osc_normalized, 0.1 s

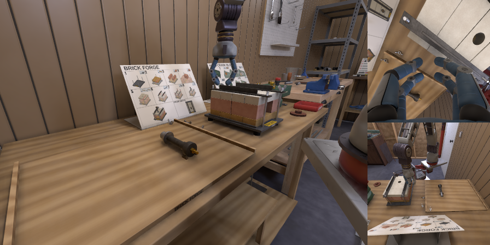R 576 -445 1019, 0 -1 -100, -99 -11 0, 22, tips 18 -19 146, 18 19 147, -18 19 146, -18 -19 146. Base. Camera 501 288 1096, 30 -89 -34, -95 -32 -1

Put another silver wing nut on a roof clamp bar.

[0.123, 0.040, -0.067, -0.002, 0.008, 0.139, 0.66, 0.000, 0.000, 0.000, 0.000, 0.000, 0.000, 0.000, 0.000, 0.000, 0.000, 0.000, 0.000, 0.000, 0.000, 0.000]
